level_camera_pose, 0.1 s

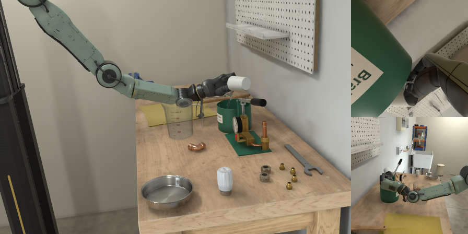R 228 379 1443, 60 -33 -73, 75 -8 65, 0, tips 18 46 148, 23 61 149, 8 54 76, -14 51 67. Camera 564, -3 33 94, 100 9 0
R557595611560467427575492565000t500500500i500500500m500500500r500500500

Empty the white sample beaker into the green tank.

R557593611557456431575493566000t504516494i503485493m500499501
